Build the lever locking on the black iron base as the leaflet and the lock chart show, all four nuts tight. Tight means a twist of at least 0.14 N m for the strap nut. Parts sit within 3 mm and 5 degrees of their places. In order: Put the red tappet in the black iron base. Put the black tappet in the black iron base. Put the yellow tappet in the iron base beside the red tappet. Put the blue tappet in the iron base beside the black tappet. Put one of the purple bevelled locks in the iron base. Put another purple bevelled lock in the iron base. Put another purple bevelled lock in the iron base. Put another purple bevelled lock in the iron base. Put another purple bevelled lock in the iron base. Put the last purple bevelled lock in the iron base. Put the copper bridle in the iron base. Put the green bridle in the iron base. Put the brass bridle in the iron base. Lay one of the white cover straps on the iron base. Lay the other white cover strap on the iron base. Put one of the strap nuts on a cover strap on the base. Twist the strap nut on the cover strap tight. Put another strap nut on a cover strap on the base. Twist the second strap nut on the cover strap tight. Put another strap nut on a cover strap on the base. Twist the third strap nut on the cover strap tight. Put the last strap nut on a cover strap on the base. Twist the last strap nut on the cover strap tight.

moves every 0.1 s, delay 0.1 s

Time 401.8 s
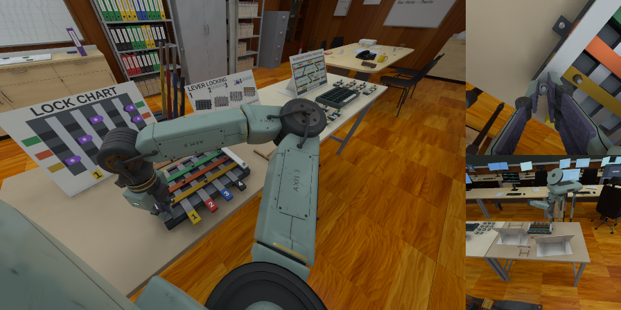C543 R444612310500600500536500593011e533550330

R501500500500561499500e499501501
R501500500500562499500e499503502
R501500500500561499500e499499500
R501500499500561500500e499498499
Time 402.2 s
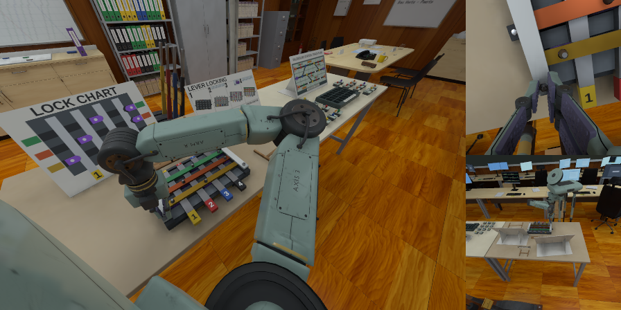C543 R444612310500600500595500531011e533551330

R501500499500561500500e499501500
R501500499500562500500e499498499
R500500499499559500510
R500500499499538500507e500488495
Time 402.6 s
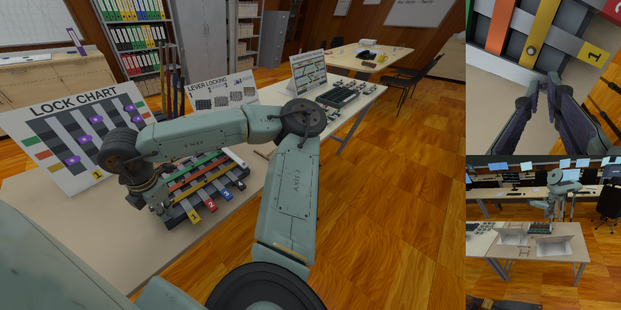C543 R444612310500600500583500445012e533550330

hold
R500500500500502500500
R500500500500496500500
R500500500500475500500
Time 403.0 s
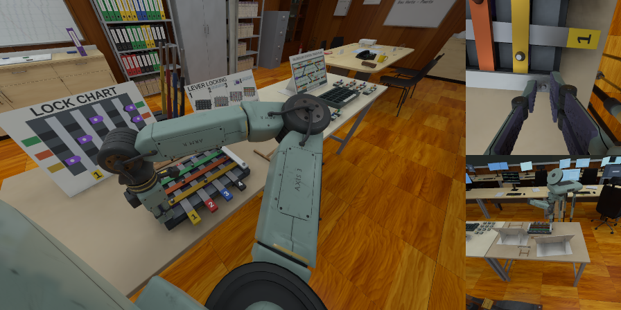C543 R444612310500600500570500429019e533547329

R500500500500452500500e498523509
R500500500500440500500
R500500500500439500500
R500500500500438500500e495526509
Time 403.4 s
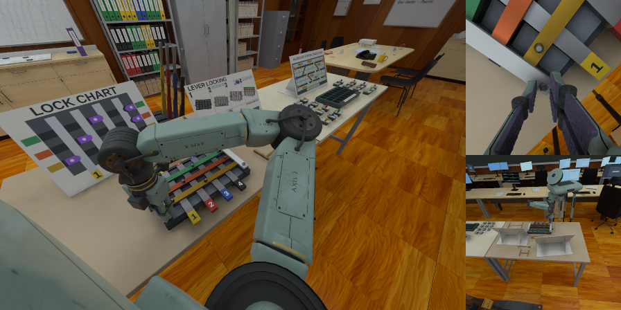C543 R445612310500600500599500489019e532554332

R500500500500439500500
R500501499500439500500
R500500499501439500500e499506502
R500500500501438500500
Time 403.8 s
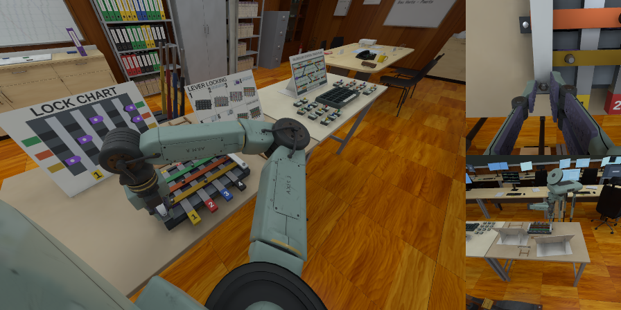C543 R444612310500600500571500570019e531565335

R501500500500439500500e500498499
R500501500499439500500e500501500
R500500500500438500500e501493498
R500500500500438500500
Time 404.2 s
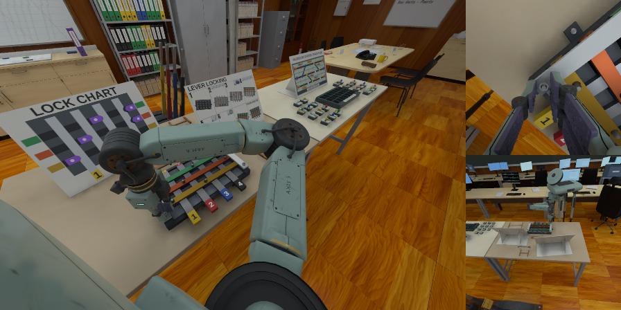C543 R445612310500600500490500599019e531565335

R501500500500438500500e501500500
R500500500500439500500e500499500
R500500500500439500500e500499500
R500500500500439500500e501500500
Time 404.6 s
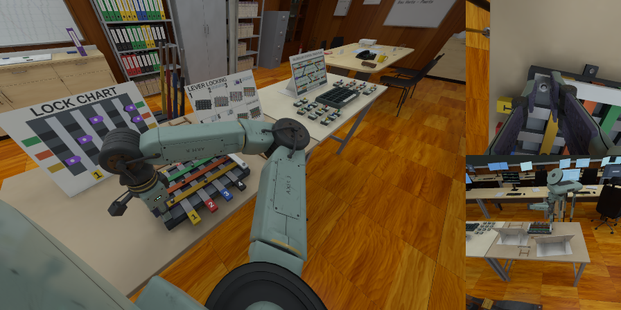C543 R445612310500600500416500554019e531565335

R500500501500438500500e500500500
R501500501500437500500e501497499
R500500500500438500500
R500500500500438500500e499497499
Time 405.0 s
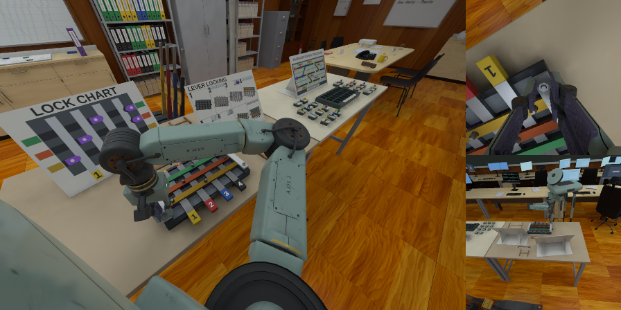C543 R445612310500600500405500468019e531565335

R499500500500438500500
R500499501500438500500e501496499
R500500500500441500481e500499500
R500500500500463500500
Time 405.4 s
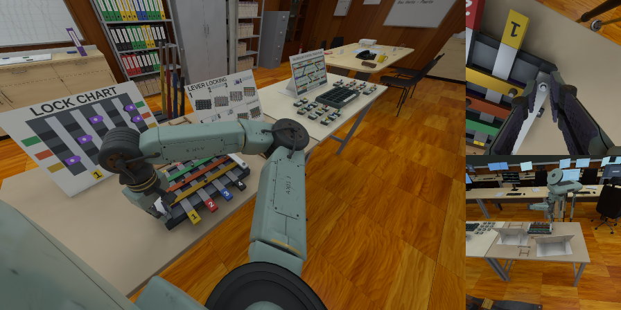C543 R445612310500600500456500410019e530565335

R500500499500485500500
R500500500
hold
hold
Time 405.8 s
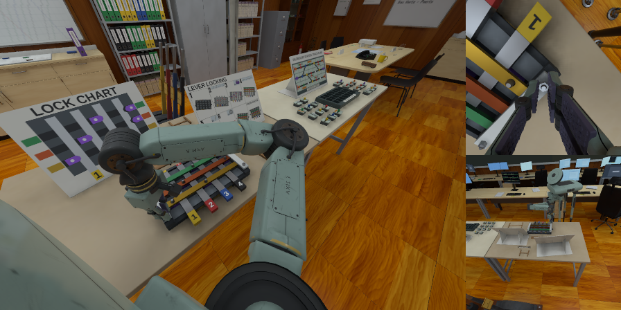C543 R445612310500600500488500401012e530566335

hold
hold
hold
hold
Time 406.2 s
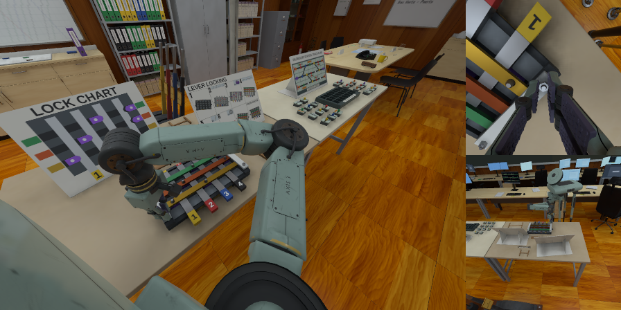C543 R445612310500600500487500401012e530566335

R500500500500525500500
R500500500500550500500
R500500500500560500500
R500500500500561500500
